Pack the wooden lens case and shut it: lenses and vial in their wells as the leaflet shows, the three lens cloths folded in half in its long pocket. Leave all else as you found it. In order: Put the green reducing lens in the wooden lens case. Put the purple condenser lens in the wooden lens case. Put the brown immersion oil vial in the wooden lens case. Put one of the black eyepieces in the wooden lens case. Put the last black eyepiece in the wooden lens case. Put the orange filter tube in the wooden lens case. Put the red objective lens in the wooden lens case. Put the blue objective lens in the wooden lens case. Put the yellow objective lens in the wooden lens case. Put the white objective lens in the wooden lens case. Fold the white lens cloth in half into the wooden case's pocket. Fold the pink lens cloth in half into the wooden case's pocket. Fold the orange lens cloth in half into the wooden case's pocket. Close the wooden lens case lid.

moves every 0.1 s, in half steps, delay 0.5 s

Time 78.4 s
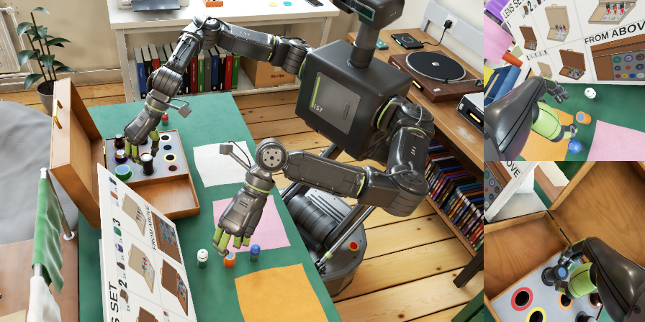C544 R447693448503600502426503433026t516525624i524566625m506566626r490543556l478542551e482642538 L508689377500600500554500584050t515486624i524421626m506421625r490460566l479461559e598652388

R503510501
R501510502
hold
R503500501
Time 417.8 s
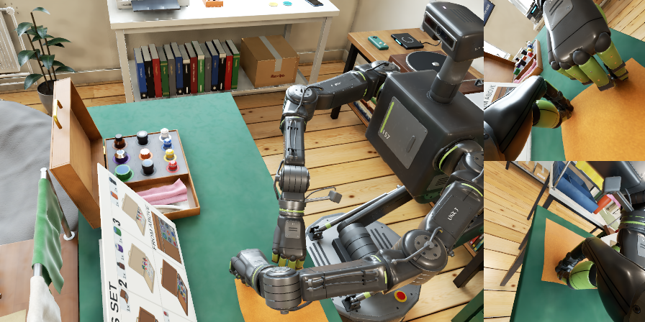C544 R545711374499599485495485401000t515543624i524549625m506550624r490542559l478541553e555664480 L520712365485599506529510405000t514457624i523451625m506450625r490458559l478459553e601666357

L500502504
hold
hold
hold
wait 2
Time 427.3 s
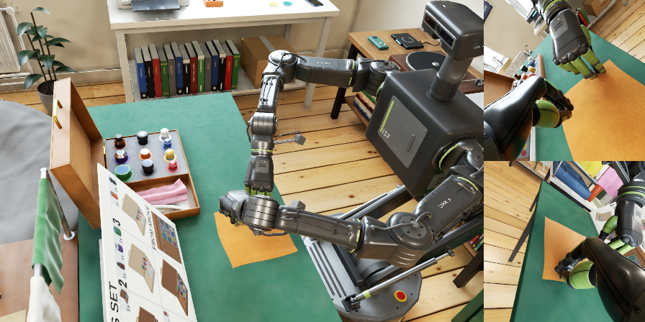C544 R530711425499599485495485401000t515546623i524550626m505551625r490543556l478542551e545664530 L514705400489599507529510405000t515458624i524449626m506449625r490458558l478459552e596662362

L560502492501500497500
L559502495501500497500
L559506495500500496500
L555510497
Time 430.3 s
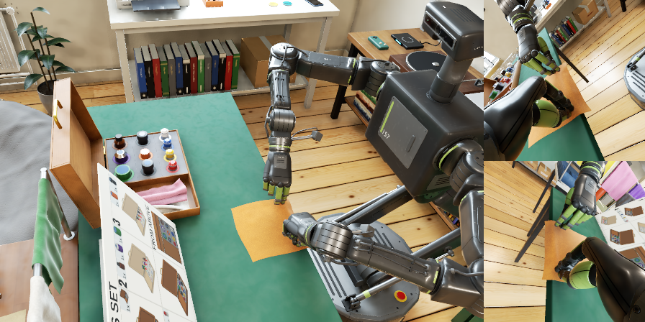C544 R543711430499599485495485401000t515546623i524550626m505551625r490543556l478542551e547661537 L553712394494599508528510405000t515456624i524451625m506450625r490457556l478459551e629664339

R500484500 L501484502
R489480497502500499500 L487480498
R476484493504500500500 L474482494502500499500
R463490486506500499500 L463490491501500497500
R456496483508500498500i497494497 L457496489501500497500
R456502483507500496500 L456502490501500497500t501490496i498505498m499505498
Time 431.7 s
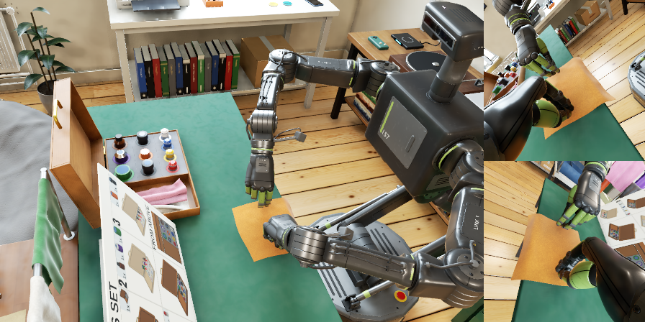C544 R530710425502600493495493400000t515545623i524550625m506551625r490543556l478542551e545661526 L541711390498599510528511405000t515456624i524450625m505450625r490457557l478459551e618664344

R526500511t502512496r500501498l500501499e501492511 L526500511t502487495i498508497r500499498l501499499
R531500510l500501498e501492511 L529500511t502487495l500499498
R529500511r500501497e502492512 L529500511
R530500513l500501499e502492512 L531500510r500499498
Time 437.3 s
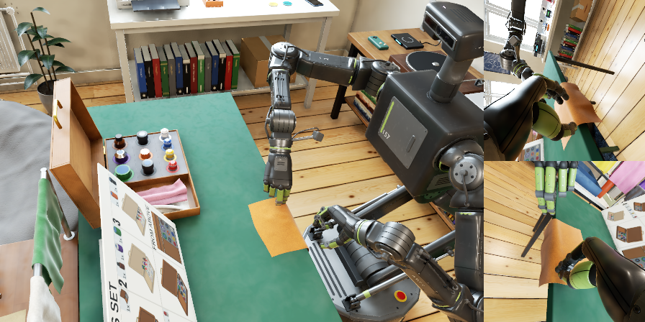C544 R543711430501600493495493400000t514546623i524549625m506551624r490543556l478542551e546658533 L568706396442581509506516401044t515483625i524423625m506424626r490460566l479461560e655712352

L506526499497506524500
L504528498497506524500
L504526498497506524500
L505526497497506524500
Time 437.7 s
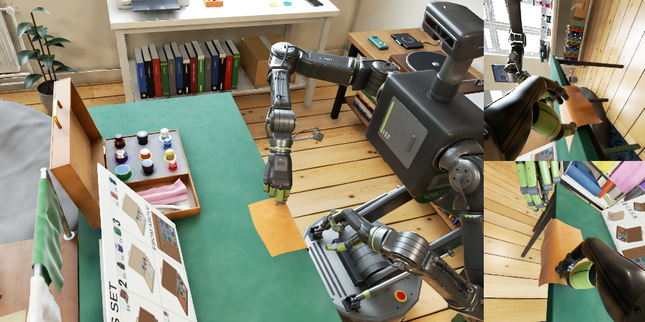C544 R543711430501600493495493400000t514546623i524549625m506551624r490543556l478542551e546658533 L573708396428569511499515401044t515483625i524423625m506424626r490460566l479461560e667717357

L505526497497506524500
L504526498499506523500
L502526499497506524500
L502526499497506524500
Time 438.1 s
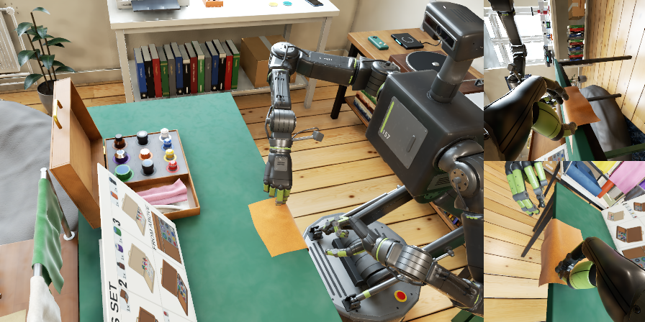C544 R543711430501600493495493400000t514546623i524549625m506551624r490543556l478542551e546658533 L574714396417555513492512401044t515483625i524423625m506424626r490460566l479461560e675723366

L499526498497506524500
L496526497497504524500
L492524498497504524500
L490520499498506522500
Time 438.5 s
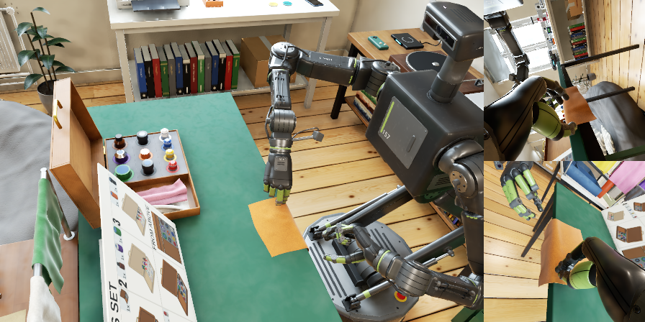C544 R543711430501600493495493400000t514546623i524549625m506551624r490543556l478542551e546658532 L574719395409539517486509401044t515483625i524423625m506424626r490460566l479461560e680728376

L489516501498506517500
L489512501498504513500
L491506500499502510500
L496502500
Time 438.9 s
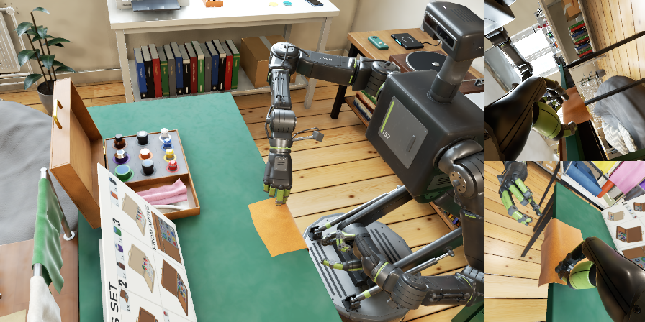C544 R543711430501600493495493400000t514546623i524549625m506551624r490543556l478542551e546658532 L574724395404522519481504402044t515483625i524423625m506424626r490460566l479461560e681731383

hold
hold
hold
hold
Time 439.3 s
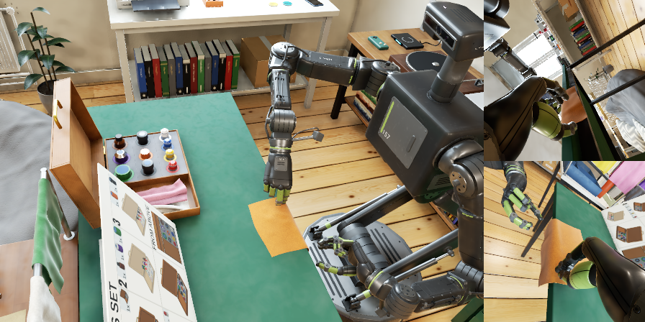C544 R543711430501600493495493400000t514546623i524549625m506551624r490543556l478542551e546658532 L571727394403511523477500403044t515483625i524423625m506424626r490460566l479461560e678733386

hold
L500500500
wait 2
L498498501
L494498501
L488500502
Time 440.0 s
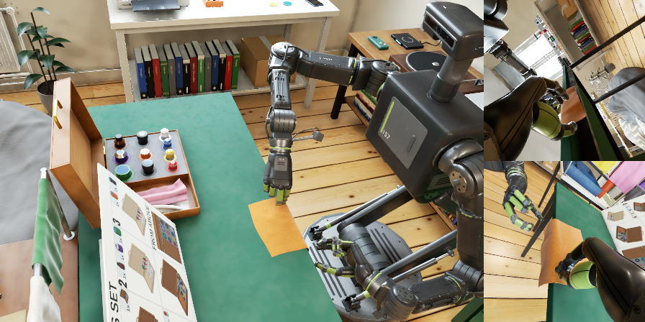C544 R543711430501600493495493400000t514546623i524549625m506551624r490543556l478542551e546658532 L571728394403509523477500403044t515483625i524423625m506424626r490460566l479461560e678734386

L480502502
L474502503
L470502503
L469500506
L474500507
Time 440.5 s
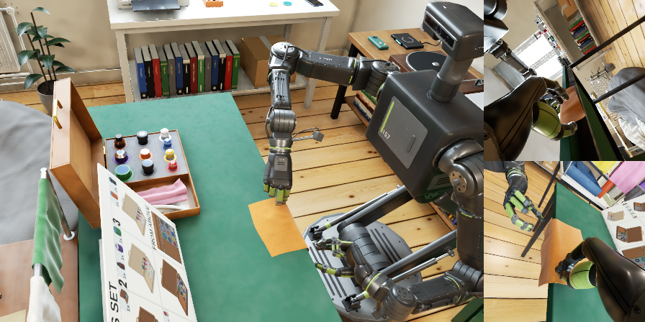C544 R543711430501600493495493400000t514546623i524549625m506551624r490543556l478542551e546658532 L570728394403509523477500403044t515483625i524423625m506424626r490460566l479461560e677734386

L481500511
L486500508
L492500507
L496500505
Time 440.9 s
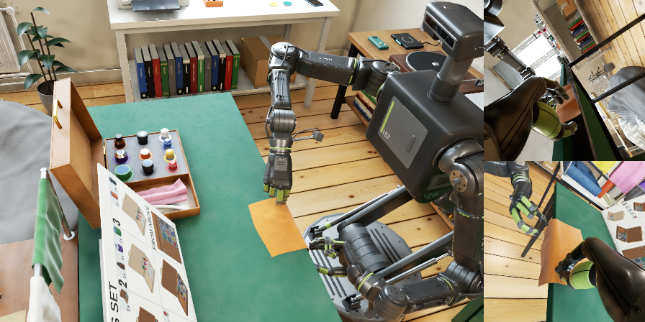C544 R543711430501600493495493400000t514546623i524549625m506551624r490543556l478542551e546658532 L564728395403509523477500403044t515483625i524423625m506424626r490460566l479461560e671735385

hold
L500498500
hold
Lt500494500i500505500m500505500
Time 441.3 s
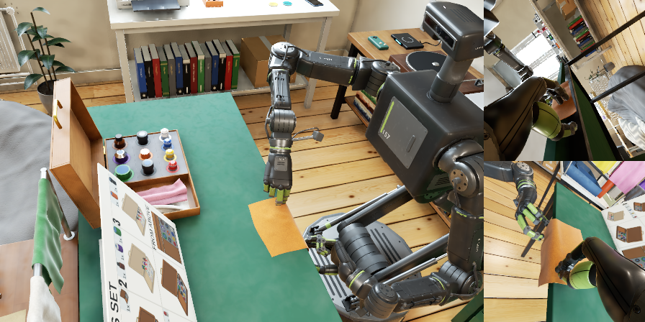C544 R543711430501600493495493400000t514546623i524549625m506551624r490543556l478542551e546658532 L560729396403509523477500403044t515483625i524423625m506424626r490460566l479461560e668735385

hold
Lm500506500
Lt500495500i500505500m500506500
Lt500495500m500506500
Lt500495500i500505500m500506500
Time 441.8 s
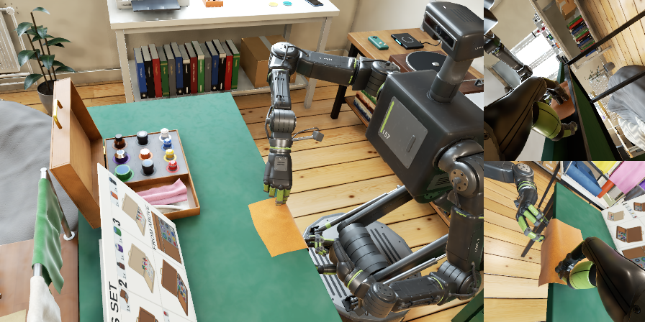C544 R543711430501600493495493400000t514546623i524549625m506551624r490543556l478542551e546658532 L560729397403509523477500403042t515481625i524424625m506425626r490460566l479461560e668735385

Lt500495500i500505500m500506500
Lt499495500i500505500m500506500
Lt499495500i500505500m500506500
Lt500495500i500505500m500506500
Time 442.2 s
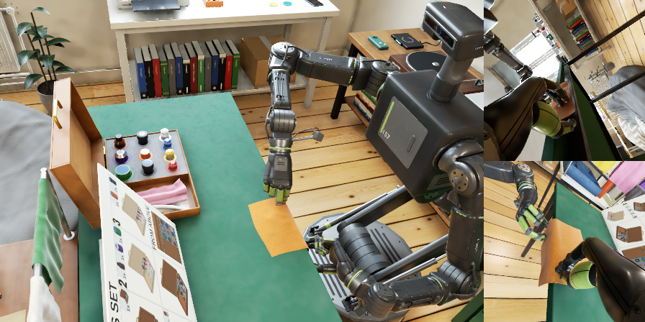C544 R543711430501600493495493400000t514546623i524549625m506551624r490543556l478542551e546658532 L560729397403509523477500403028t515475625i524431625m506433626r490460566l479461560e668735385

Lt500494500i500505500m500506500
Lt500494500i500505500m500506500
Lt500494500i500505500m500506500
Lt500494499i500505500m500506499
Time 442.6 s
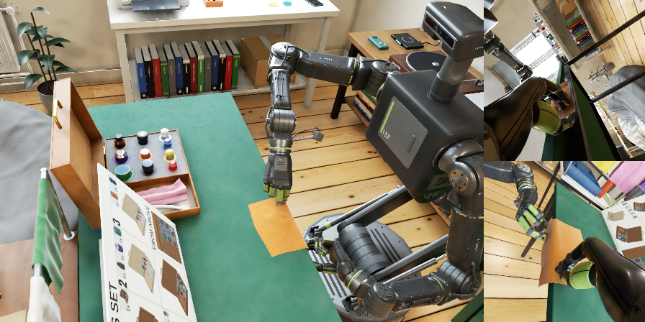C544 R543711430501600493495493400000t514546623i524549625m506551624r490543556l478542551e546658532 L560729397403509523477500403015t515469625i524437625m506440626r490460566l479461560e668735385

Lt500493500i500505500m500506499
Lt500493500i500506500
Lt500493499i500506499
Lt500497498i500507498m500504498
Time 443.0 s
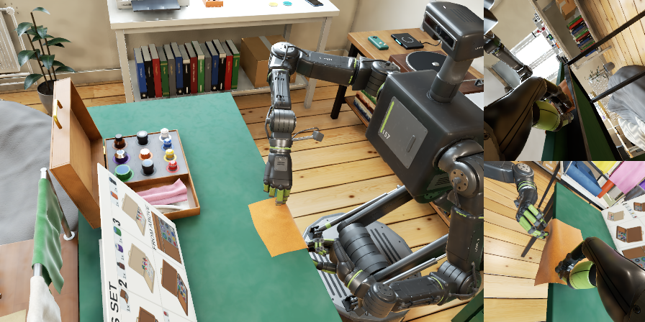C544 R543711430501600493495493400000t514546623i524549625m506551624r490543556l478542551e546658532 L560729397403509523477500403002t515462625i524443626m506448626r490460566l479461560e668735385

Lt500489496i499506498m499508496r500500499
Lt501483495i497507498m499510496r500500497l500500498
Lt502478493i497508497m498511494l501500497
Li497508497m498511494r500500497
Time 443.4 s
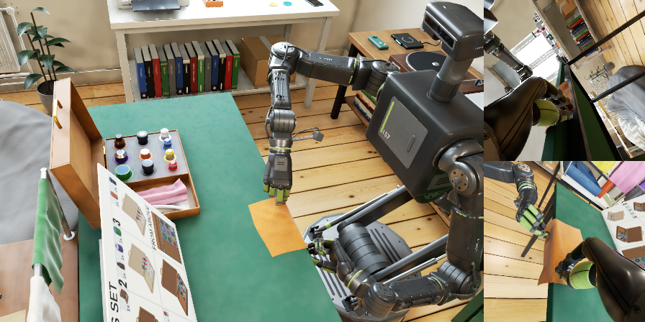C544 R543711430501600493495493400000t514546623i524549625m506551624r490543556l478542551e546658532 L560729397403509523477500403000t515459626i524448626m507448627r490460566l479461560e668735385

Lt502478493r500500497l501499498
Li497508497r500500497l500500498
Lr500500497l500500498
Lr500500497l500500498
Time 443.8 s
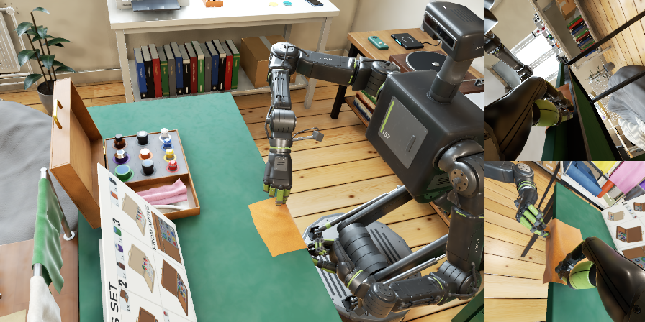C544 R543711430501600493495493400000t514546623i524549625m506551624r490543556l478542551e546658532 L560729397403509523477500403000t515459626i524451625m507450627r490460564l479460558e668735385

Ll500499498
Lr500499497l500499498
Ll500499498
Ll500499498
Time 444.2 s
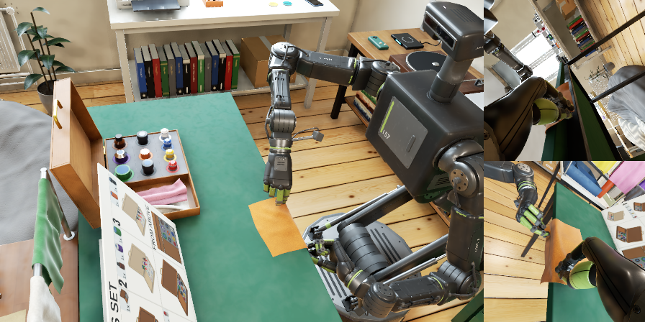C544 R543711430501600493495493400000t514546623i524549625m506551624r490543556l478542551e546658532 L560729397403509523477500403000t515458626i524450626m507449627r490460560l479460555e668735385

Lr499499499
hold
Lr500498499
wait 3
Re500488496
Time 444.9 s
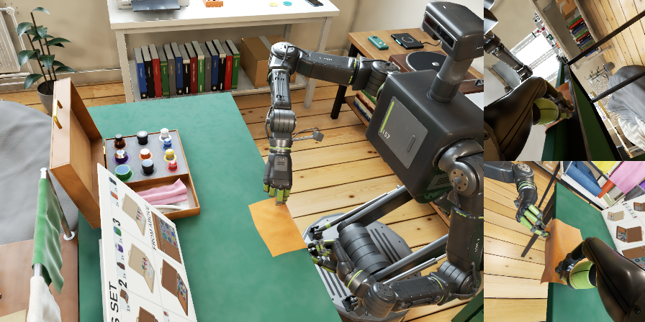C544 R543711430501600493495493400000t514546623i524549625m506551624r490543556l478542551e546658532 L560729397403509523477500403000t515458626i525450626m507449627r490457556l478458551e668735385

Re502464495
Re504444491
Re507440487
Re509438484
Re510442481
Re512446480
Re512450477
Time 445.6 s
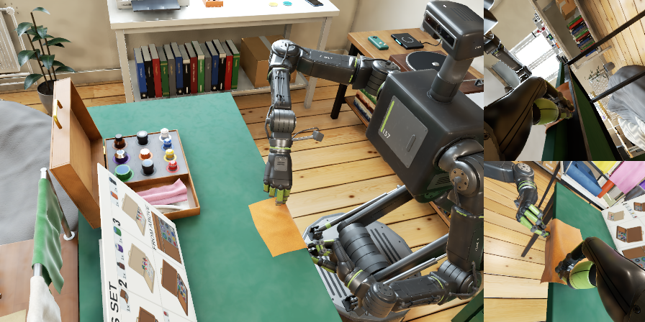C544 R543711430501600493495493400000t515546623i524549625m506551624r490543556l478542551e546652531 L560729397403509523477500403000t515458626i525450626m507449627r490457556l478458551e668735386

R500498500t502510496e513456479
R500488500t502501499i500501500m500502500r500499502l501499501e509474491
R501478502t501484502i502516502m500515502r500497504l501499503e504490507
R499478503493502499500t501476502i501524501m500520501r500498508l501497506e502496517
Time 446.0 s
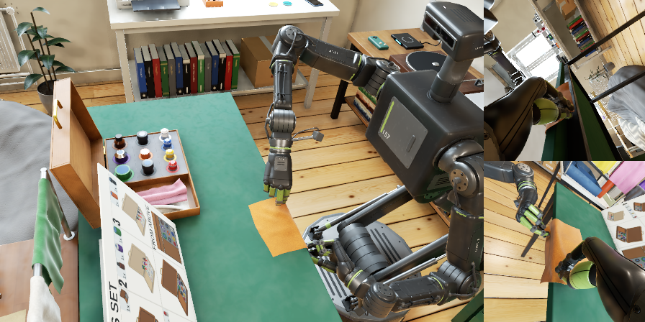C544 R543711430501600493495493400000t514546623i524549625m506551624r490543556l478542551e548639528 L560729396403509523477500403000t515458626i525450626m507449627r490457556l478458551e668735385

R500484504486504499500t501477502m500517500r500499507l501498507
R500484504479508495500t500484500i499514499m500513500
R501482506474508489500i499507499m500507500r500500502l500500502
R506484511472508486500r500500501l500500501
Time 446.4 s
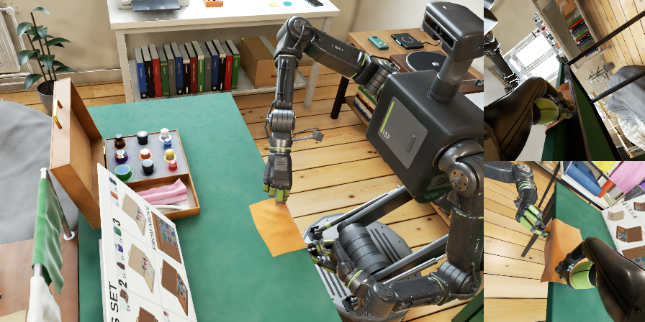C544 R543710430501600493495493400000t514545623i524550626m506552624r490542557l478541552e550633526 L560729396403509523477500403000t515458626i525450626m507450627r490457556l478458551e668735385

R512488514471508484500r500500501
R516492512472510483500
R517500514474510482500
R517502514473510481500
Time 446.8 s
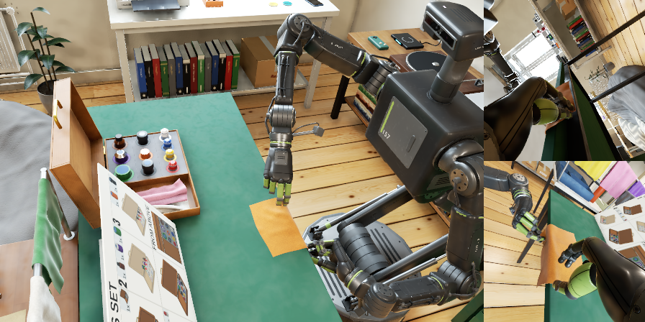C544 R543706430503598482491482402039t515520625i524574626m506574625r490540565l479539559e550636533 L560729396403509523477500403000t515458626i525450626m507450627r490457556l478458551e668735385

R518504515473510481500
R518504515475512480500
R518504513477512479500
R518504513476512477500
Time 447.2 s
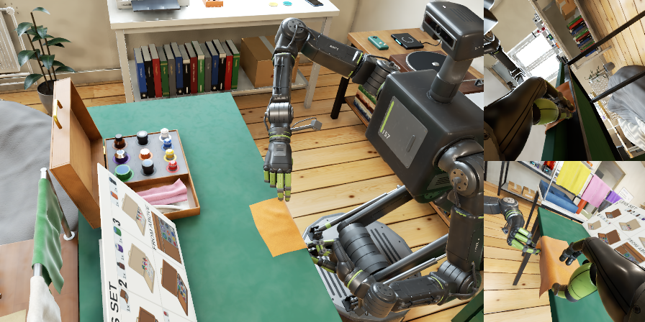C544 R546704432513591461481464409044t515517624i524576626m506576625r490540566l479539560e550646544 L560729397403509523477500403000t515458626i525450626m507450627r490457556l478458551e668735385

R518504513476512477500
R518504513477514479500
R520504512477514479500e532578528
R520506512478514478500
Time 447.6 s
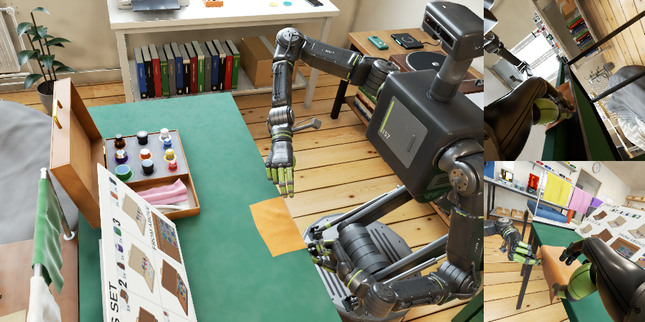C544 R550705434522580443468451419044t515517625i524576626m506576625r490540566l479539560e553660553 L560729397403510523477500403000t515458626i525450626m507450627r490457556l478458551e668735385

R520508512478514476500
R519504510478514476500
R520506512480516477500
R518508513480516477500
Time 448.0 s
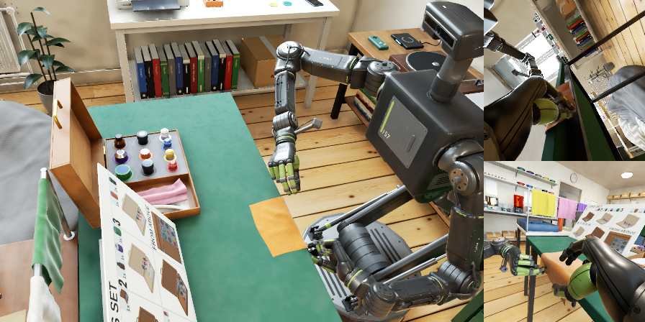C544 R554705436527564428452444432044t515517625i524576626m506576625r490540566l479539560e558676561 L560729397403510523477500403000t515458626i525450626m507450627r490457556l478458551e668735385

R517512511481516474500
R515518510484516475500
R514518508485518476500
R510520506485518476500
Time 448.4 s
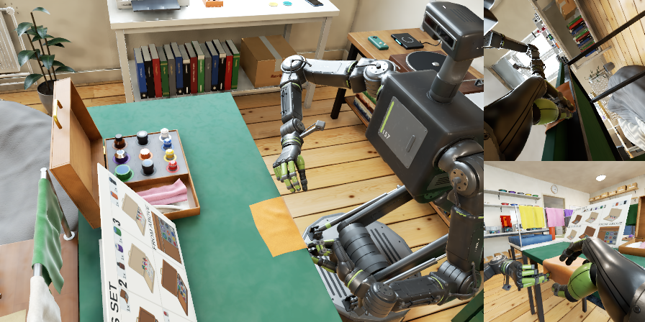C544 R558706438529547417436445447044t515517625i524576626m506576625r490540566l479539560e566690565 L560729397403509523477500403000t515458626i525450626m507450627r490457556l478458551e668736385

R507524505485518476500
R506524506486520478500
R504524507487520480500
R505524504488520479500
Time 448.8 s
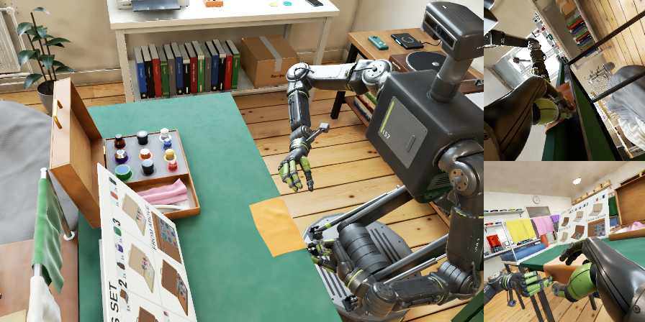C544 R562709440525530408421452462044t515517625i524576626m506576625r490540566l479539560e573698567 L560729397403509523477500403000t515458626i525450626m507450627r490457556l478458551e668736385

R504522503488522479500
R505522504489522481500
R505522504490522482500
R505522504489522483500
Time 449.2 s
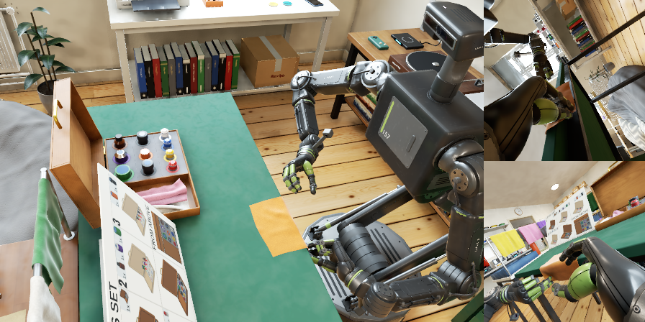C544 R563713441516516403409463479044t515517625i524576626m506576625r490540566l479539560e578706566 L560729397403509523477500403000t515458626i525450626m507450627r490457556l478458551e668736385

R504522503489522483500
R501522502490522485500
R498522501490524485500
R496520500491524487500
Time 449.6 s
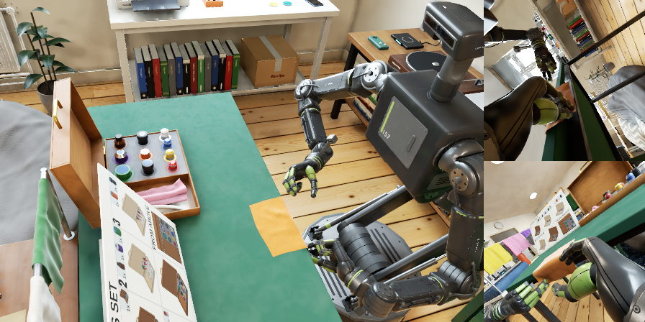C544 R563717442502506400403476497044t515517625i524576626m506576625r490540566l479539560e583713563 L560729397403509523477500403000t515458626i525450626m507450627r490457556l478458551e668736385

R495518498492526490500
R493518495492526493500
R492514493492526493500
R490510494493524495500
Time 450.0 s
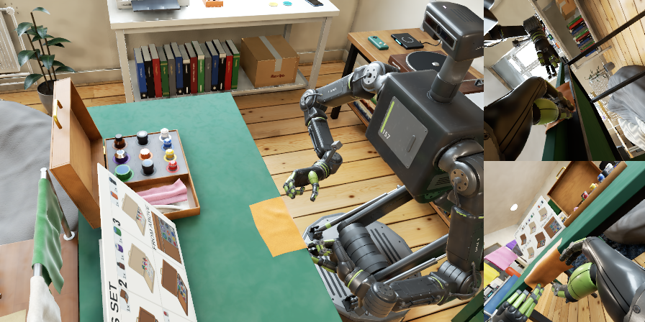C544 R563722442486499401402488514044t515517625i524576626m506576625r490540566l479539560e589721559 L560729397403509523477500403000t515458626i525450626m507450627r490457556l478458551e668736385

R490510494495520498500
R494506497497514499500
R495504498497510499500
hold
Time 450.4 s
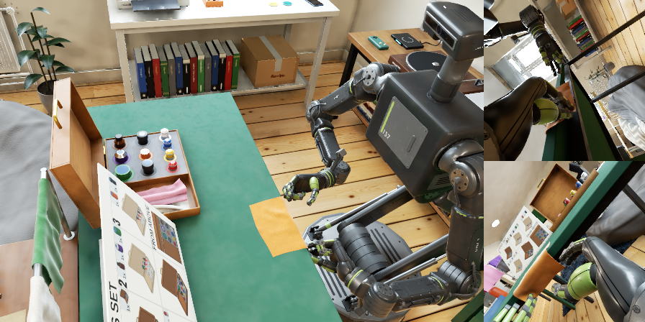C544 R561726442467493406406496533044t515517625i524576626m506576625r490540566l479539560e596729551 L560729397403509523477500403000t515458626i525450626m507450627r490457556l478458551e668736385

hold
R500498500
hold
hold
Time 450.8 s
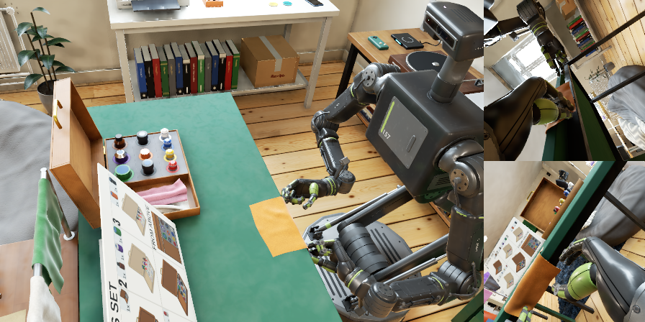C544 R559727441455491411411499545044t515517625i524576626m506576625r490540566l479539560e599733545 L560729397403509523477500403000t515458626i525450626m507450627r490457556l478458551e668736385

hold
R497500499
R497502499
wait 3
R492498498
